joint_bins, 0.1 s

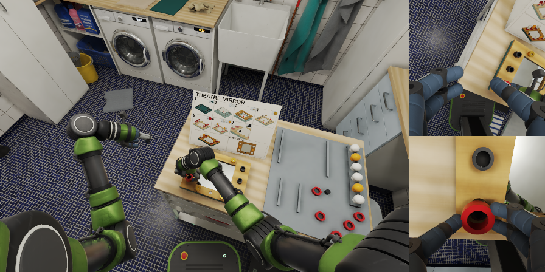R joints -33 8 79 31 -62 124, 454 76 67, 0 -2 -100, -17 -99 2, 31, tips 0 -24 145, 12 24 146, -12 24 146. L joints 21 5 115 59 -109 94, 510 250 286, 28 -19 -94, 5 -98 21, 32, tips 0 25 146, 12 -24 147, -12 -24 146. Torso joints 815. Base. Head 0 57. Camera 103 2 967, 54 0 -84, 0 -100 0

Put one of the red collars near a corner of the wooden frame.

128 128 127 128 129 127 32 128 128 128 128 128 128 128 128 128 128 128 128 128 128 128 64 128 128 128 128 128 128 128 128 128 128 128 128 128 128 128
